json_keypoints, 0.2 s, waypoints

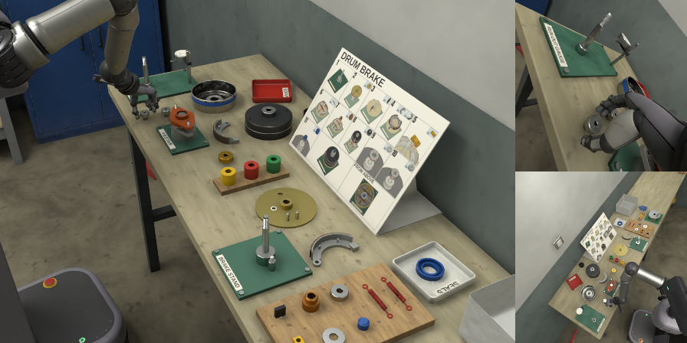R 439 5 25, 0 0 -100, 97 25 1, 44, tips 13 11 104, 20 67 105, 6 68 106, -8 34 55. Base. Camera -157 -1414 898, 47 66 -59, 82 -58 0
{"arm": {"points": [438.4, 4.7, 145.3, 407.8, -2.9, 25.2, 470.2, 13.1, 25.5], "thumb": [12.7, 10.5, 104.4], "index": [19.7, 67.3, 105.2], "middle": [5.9, 68.0, 105.8], "ring": [-8.2, 34.1, 55.1]}, "base": [0.0, 0.0, 0.000]}

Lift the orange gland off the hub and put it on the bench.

{"arm": {"points": [437.7, 4.6, 183.1, 407.0, -3.1, 62.9, 469.5, 13.0, 63.3], "thumb": [12.8, 9.7, 104.4], "index": [20.6, 67.3, 105.2], "middle": [5.8, 68.0, 105.8], "ring": [-8.2, 34.1, 55.3]}, "base": [-0.1, -0.1, 0.000]}
